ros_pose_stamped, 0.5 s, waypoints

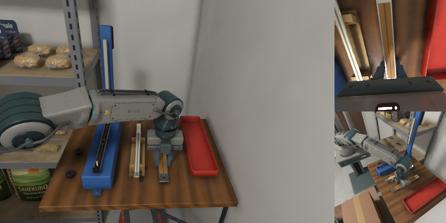R 714 262 18, -1 0 -100, 100 -2 -1, 29. Base. Camera 636 -307 575, 12 84 -53, 99 -10 7
pose: {position: {x: 0.7145, y: 0.2623, z: 0.0185}, orientation: {x: -0.714, y: -0.700, z: 0.002, w: 0.002}}
gripper: {position: 0.0293}
base: {forward: 0.0000, left: 0.0000, turn_left: 0.000}

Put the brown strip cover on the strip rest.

pose: {position: {x: 0.7148, y: 0.2621, z: 0.0158}, orientation: {x: -0.714, y: -0.700, z: 0.002, w: 0.003}}
gripper: {position: 0.0443}
base: {forward: -0.0001, left: 0.0000, turn_left: 0.000}
